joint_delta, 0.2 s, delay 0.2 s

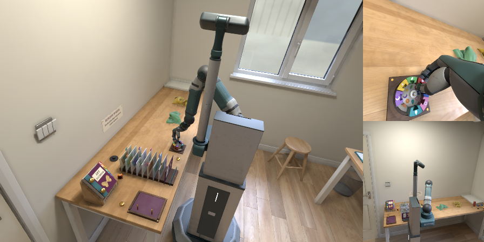R joints -71 41 134 -20 21, 165 386 42, -26 -8 -96, 58 78 -22, 10, tips 15 33 124, 21 58 126, 4 58 125. Torso joints 701. Base. Camera -954 62 967, 82 22 -53, 31 -95 9

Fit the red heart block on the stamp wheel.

R500500500499500502t500498500i500502500m500502500
